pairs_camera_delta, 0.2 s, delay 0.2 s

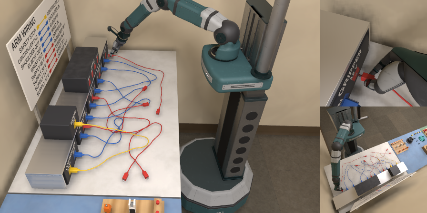R -305 -329 1840, -53 81 26, 7 -27 96, 3, tips 17 35 124, 16 60 125, 7 45 62. Base. Camera 1814, 1 -75 -66

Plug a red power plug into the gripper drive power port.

position x=-2 y=+0 z=+0 rotation rx=-0.6 ry=+0.7 rz=+0.8 grip=-3 thumb thumb_x=+0 thumb_y=+14 thumb_z=-5 index index_x=+2 index_y=-13 index_z=-5 middle middle_x=-1 middle_y=+0 middle_z=+1 | base forward=+0 left=+0 turn_left=+0.0
